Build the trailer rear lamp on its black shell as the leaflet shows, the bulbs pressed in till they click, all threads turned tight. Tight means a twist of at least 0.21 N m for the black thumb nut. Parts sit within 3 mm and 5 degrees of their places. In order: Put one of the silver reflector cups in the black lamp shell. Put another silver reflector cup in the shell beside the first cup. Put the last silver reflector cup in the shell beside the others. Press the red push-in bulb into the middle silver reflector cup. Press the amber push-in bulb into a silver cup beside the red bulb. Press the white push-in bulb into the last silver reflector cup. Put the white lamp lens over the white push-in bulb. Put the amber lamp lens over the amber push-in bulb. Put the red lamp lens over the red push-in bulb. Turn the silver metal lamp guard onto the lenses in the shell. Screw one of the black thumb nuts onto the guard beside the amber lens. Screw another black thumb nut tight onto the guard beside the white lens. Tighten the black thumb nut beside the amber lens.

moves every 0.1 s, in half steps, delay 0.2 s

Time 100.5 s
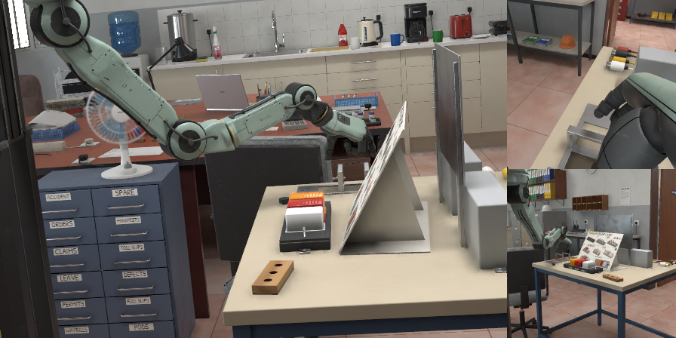C512 R559617829505586551599500489075t519492649i520620650m508553589r487548580e449585764

R501536498t500510500i500490500
R500532500t500511500i500490500
R498522499t500511500i500495500
R498512499t500505500i499500500
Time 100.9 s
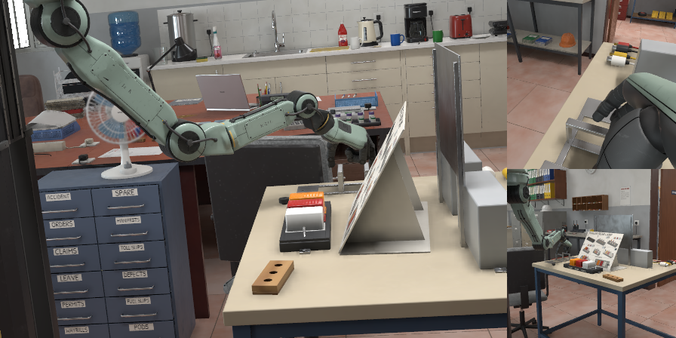C512 R560624829505586551599500489060t520502649i520609650m508553589r487548580e448586763

R497510500t499500500i500498500
Rt500512500i501484500m500500498r500500498
Rt500526499i502470499m500500496r500500496
R500500500t502536496i503462496
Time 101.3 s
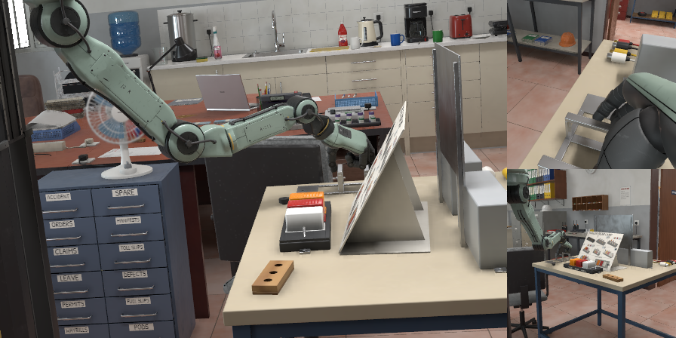C512 R559626829505586551599500489056t520506649i520609650m508553589r487548579e448586763

Ri503464497m500500496r500500496
R500496500t502536496i503464496m500500496r500500497
R500478500t502534496i503465497m500500496r500500497
R498454499t502532496i503466497m500500496r500501497
